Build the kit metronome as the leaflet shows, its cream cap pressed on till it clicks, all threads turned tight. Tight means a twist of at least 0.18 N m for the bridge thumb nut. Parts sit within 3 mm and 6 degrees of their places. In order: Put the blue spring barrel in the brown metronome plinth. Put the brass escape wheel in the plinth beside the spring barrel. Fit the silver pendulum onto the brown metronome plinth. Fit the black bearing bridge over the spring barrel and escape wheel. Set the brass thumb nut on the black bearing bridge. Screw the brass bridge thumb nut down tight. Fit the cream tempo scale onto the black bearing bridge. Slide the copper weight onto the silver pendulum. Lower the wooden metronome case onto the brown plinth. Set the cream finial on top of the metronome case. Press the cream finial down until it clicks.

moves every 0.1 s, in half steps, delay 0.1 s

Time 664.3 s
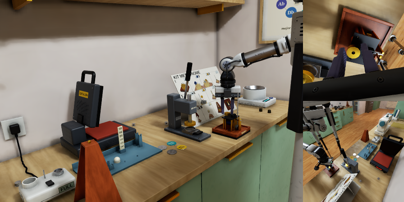C514 R585591524500600500595500468030e657508476

R497500500500466500500
R497500500500428500500
R497500500500402500500
R497500500500390500500
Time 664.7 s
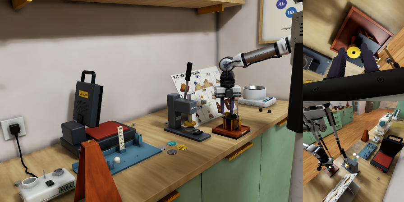C514 R585591524500600500599500512030e658510477

R497500500500384500500
R497500500500382500500
R497500497500382500500
R497500497500382500500
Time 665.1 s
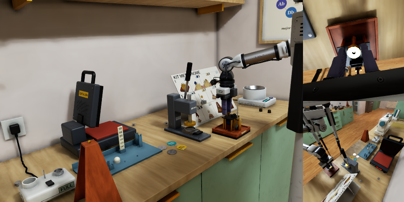C514 R584591523500600500555500583030e659515477

R499500496498386501500
R499500498498396501470
R500500500500428500500
R500500500
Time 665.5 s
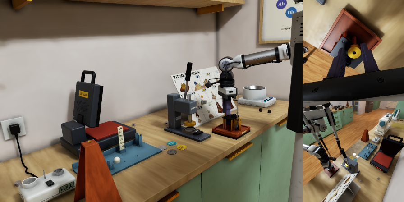C514 R584591523500600499491501600030e660517477

R500500500500522500500
R501500502500564500500
R501500502500594500500
R501500502500610500500
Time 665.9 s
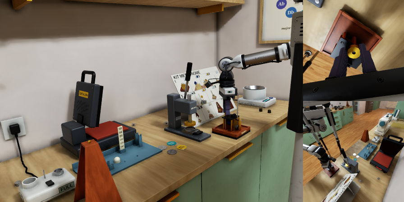C514 R584591523500600500525500597025e659516477

R501500502500616500500
R501500502500618500500
R503500500499618498500
R503500500499618498500
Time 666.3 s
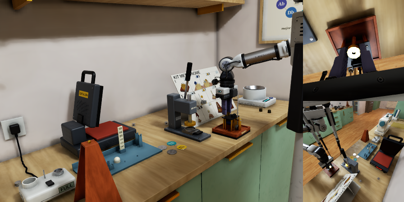C514 R584591524500600500590500544025e658512477

R504500499499614498500
R504500499500604500510
R502500499500572500505
R502500499499532498500
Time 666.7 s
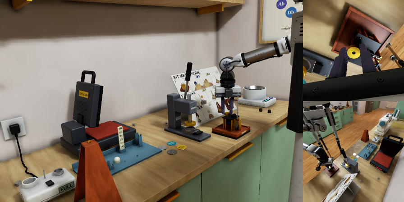C514 R585591524499600500596501474025e657507476

R500500500499480498500
R498500501500436500500
R497500500501404502500
R497500500500390500500
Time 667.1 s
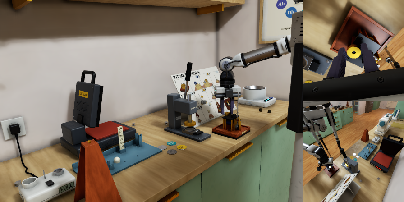C514 R585591524500600500599500512030e658510477

R496500498500384500500
R497500500501382502500
R499500498500382500500
R497500497500382500500
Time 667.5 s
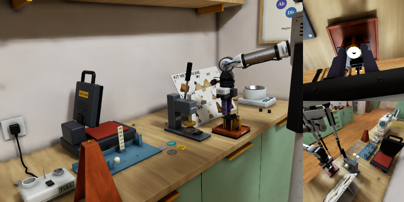C514 R584591524500600500564500576030e659513477

R497500497500386500500
R500500497501396502471e507522499
R502500499500428500500
R502500499500468500500
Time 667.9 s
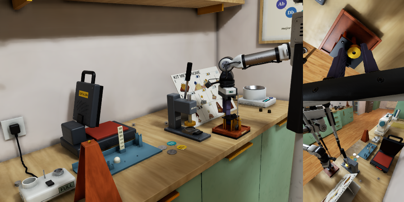C514 R584591523500600500487500599030e660518477

R498500501500520500500
R498500501500566500500
R500500503500596500500
R501500502500610500500
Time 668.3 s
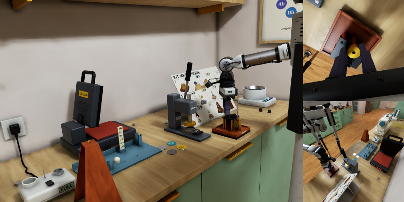C514 R584591523500600500515500599024e660517477

R501500502500616500500
R501500502500618500500
R501500502500618500500
R503500500500618500500
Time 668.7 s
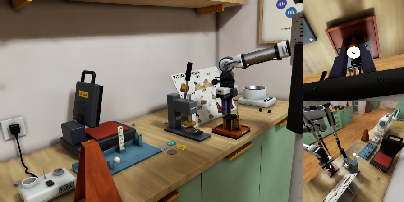C514 R584591524500600500590500544024e658512477

R503500500500614500500
R503500500500604500510
R503500500500572500505
R502500499500532500500
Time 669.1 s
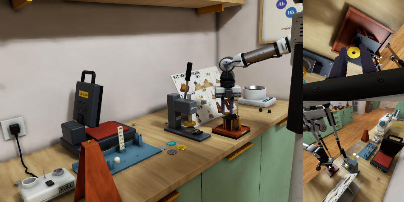C514 R585591524500600500597500478024e657508476

R500500500500480500500
R498500501500436500500
R498500501500404500500
R497500500500388500500
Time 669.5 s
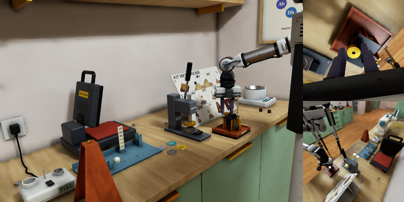C514 R585591524500600500599500511029e658510477

R496500498500384500500
R496500498500382500500
R497500497500382500500
R499500498500384500500
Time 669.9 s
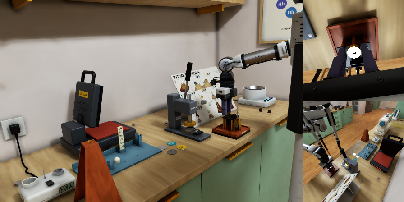C514 R584591524500600500564500577029e658514477

R500500497500386500500
R500500497498396501471
R499500498500428500500
R500500500500468500500
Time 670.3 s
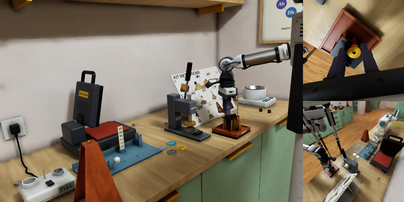C514 R584591523500600500491500600029e660517477

R500500500500520500500
R501500502500566500500
R501500502500596500500
R501500502500610500500e497490500
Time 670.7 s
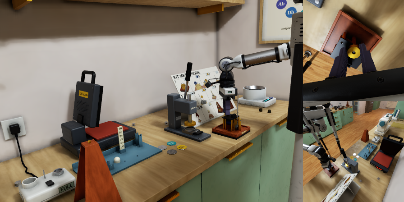C514 R584591523500600500515500599025e660517477

R501500502500616500500
R501500502499618498500
R503500500499618498500
R503500500500618500500
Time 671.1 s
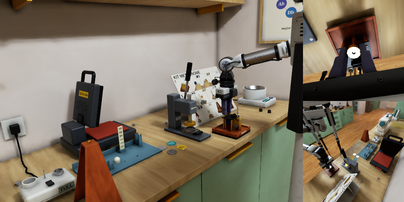C514 R584591524500600500590500544025e658513477

R504500499500614500500
R504500499500604500510
R502500499499572498505
R502500499499538498500
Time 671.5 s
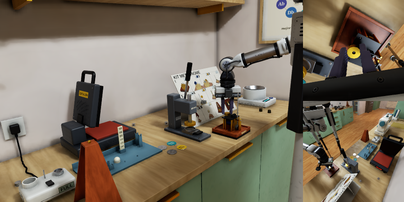C514 R585591524500600500596500474025e657508476

R502500499500514500500
hold
R500500500
hold
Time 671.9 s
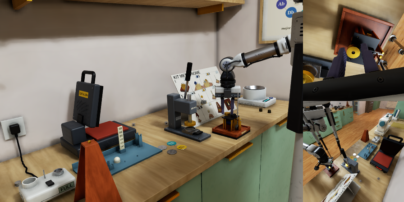C514 R585591524500600500595500468030e657508476

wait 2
R498500501500466500500
R498500501500428500500
R497500500500402500500
R497500500500390500500
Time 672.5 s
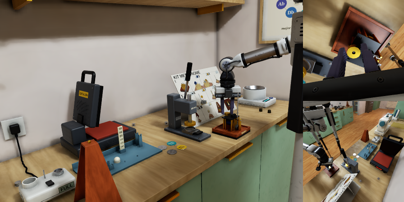C514 R585591524500600500600500502030e658511477

R496500498500384500500
R497500497500382500500
R497500497500382500500
R499500498500384500500
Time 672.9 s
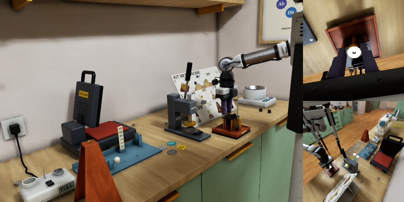C514 R584591523500600500564500577030e659515477

R499500498498386501500
R499500498498394501471
R500500497500428500500
R500500500500470500500
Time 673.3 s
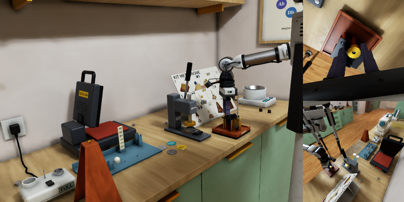C514 R584591523500600499491501600030e660518477

R500500500500520500500
R501500502500564500500
R501500502500596500500
R501500502500612500500
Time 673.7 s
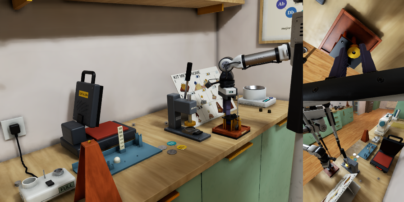C514 R584591523500600500506500600025e660517477

R501500502500616500500
R501500502500618500500
R503500500499618498500
R503500500499618498500
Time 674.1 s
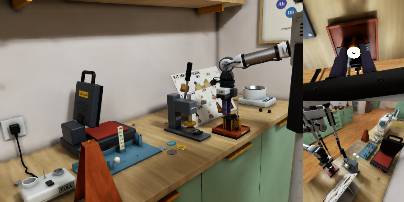C514 R584591524500600500585500553025e658512477

R503500500500614500500
R503500500500604500510e496486498
R502500499500572500505
R502500499500532500500
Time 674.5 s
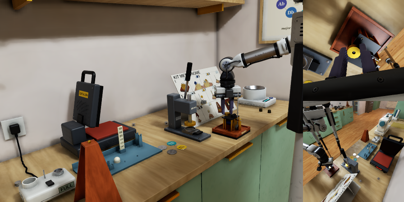C514 R585591524500600500599500484025e657509476

R500500500500480500500
R498500501500436500500
R498500501500404500500
R497500500500388500500
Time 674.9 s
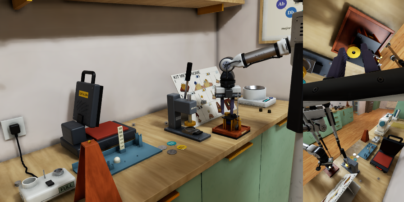C514 R585591524500600500600500501030e658511477

R497500500500384500500
R496500498500382500500
R497500497500382500500
R499502496500382500500
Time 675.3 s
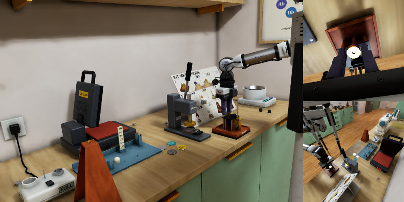C514 R584591524500600500564500577030e659515477

R499500498501386502500
R499500498501396502471
R500500497500428500500
hold
